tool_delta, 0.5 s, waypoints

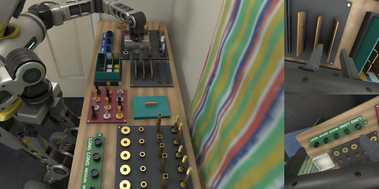R -221 507 352, 0 100 0, 17 0 99, 110. L -3 688 894, -1 100 0, -100 -1 -4, 35. Base. Camera 777, 3 72 69, 100 -4 0

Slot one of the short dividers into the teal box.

R500500500 L500502528500501501494 B500500500
